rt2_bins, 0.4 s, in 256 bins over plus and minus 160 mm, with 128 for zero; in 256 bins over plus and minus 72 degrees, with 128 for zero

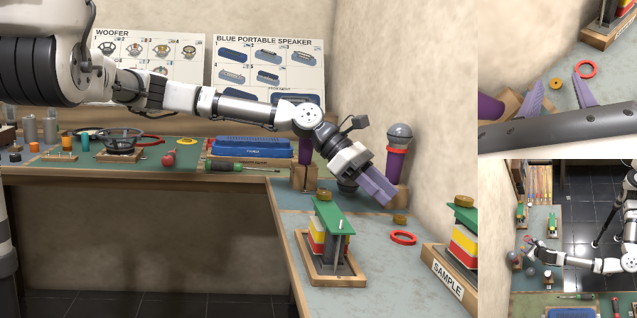R 838 5 58, 49 -68 -54, -81 -58 -1, 46. Base. Camera 316 -563 329, 32 90 -29, 94 -32 5

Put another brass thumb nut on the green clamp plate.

0 131 129 127 126 127 134 148 128 128 128
